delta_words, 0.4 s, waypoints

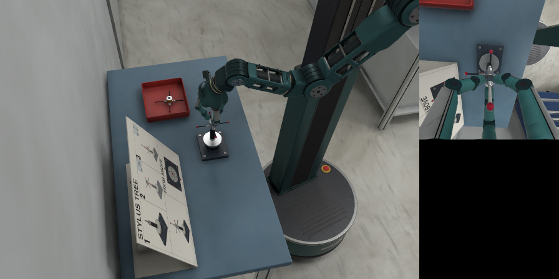R 19 1082 886, 0 100 0, 97 0 -26, 19, tips 0 -18 153, 16 9 152, -15 8 153. Base. Camera 1254, 1 81 59, 100 -1 0

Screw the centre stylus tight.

R right 0 ccw 5 close 19t500513494i484491491m516491491 B500500500
